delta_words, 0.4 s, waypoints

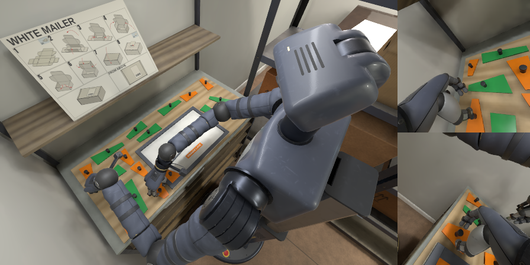R -172 839 250, 0 100 0, -62 0 -78, 32, tips 15 23 124, 24 70 125, 6 70 126, -10 40 66, -22 39 60. L -407 791 249, -1 100 0, 97 1 -23, 36, tips 15 -21 124, 24 -72 125, 7 -72 125, -10 -40 66, -22 -39 60. Base. Camera 889, 1 83 56, 100 -1 0

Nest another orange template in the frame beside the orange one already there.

R down 17 near 1 tipaway 0 close 13t500504500i500492500m500492499r500500499l500500500 L right 0 open 1t500500500i500500500m499499500r500500500l501500501
